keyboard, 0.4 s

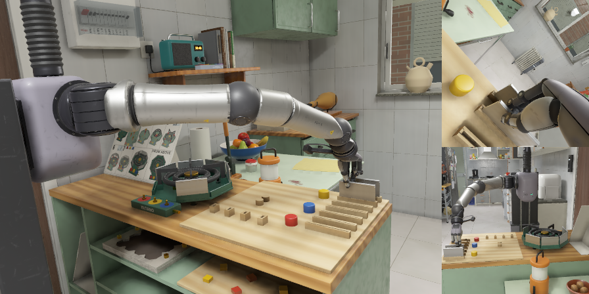R 340 320 924, 6 100 6, 64 -9 76, 1, tips 12 31 105, 21 44 106, 6 44 106, -8 34 55. Base. Camera 390, -2 20 98, 100 8 0

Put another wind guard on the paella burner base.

> r15 x1 thumb 2 12 -6 index -2 -6 -3 middle -1 -6 -3 ring 0 0 -2
